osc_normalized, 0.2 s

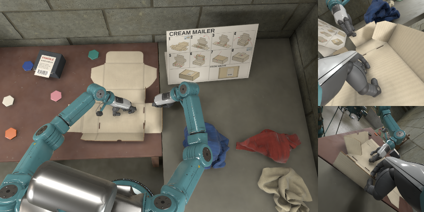R 542 -208 61, 0 5 -100, -4 100 5, 0, tips 18 37 105, 20 52 106, 6 43 70. L 508 -26 -3, -25 -2 -97, -23 97 4, 23, tips 17 -20 106, 17 -71 106, 6 -43 73. Base. Camera 96 -231 1384, 32 3 -95, 7 -100 0

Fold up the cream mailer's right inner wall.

[-0.005, 0.039, 0.109, -0.070, 0.000, 0.001, 0.99, -0.001, 0.009, -0.001, -0.002, -0.014, -0.006, 0.000, 0.000, -0.008, 0.000, 0.000, 0.000, 0.000, 0.000, 0.000, 0.48, 0.000, 0.000, 0.000, 0.000, 0.000, 0.000, 0.000, 0.000, 0.000, 0.000, 0.000, 0.000]
